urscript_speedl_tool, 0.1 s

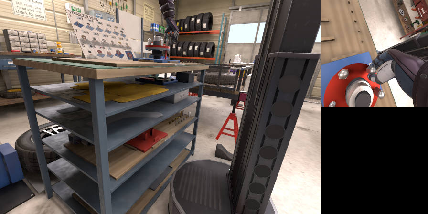R 39 -93 927, -37 93 1, 93 37 -1, 17, tips 13 25 104, 20 55 105, 5 53 105, -9 34 55, -18 33 49. Base. Camera 891, 2 30 95, 100 -5 0

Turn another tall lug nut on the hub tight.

speedl(in_tool([-0.004, 0.001, 0.005, -0.02, 0.75, 1.82]), a=5)
rq_move(254)
set_thumb([0.000, 0.000, 0.000])
set_index([0.000, 0.000, 0.000])
set_middle([0.000, 0.000, 0.000])
set_ring([0.000, 0.000, 0.000])
set_little([0.005, 0.000, -0.010])
set_base([0.000, 0.000, 0.00])
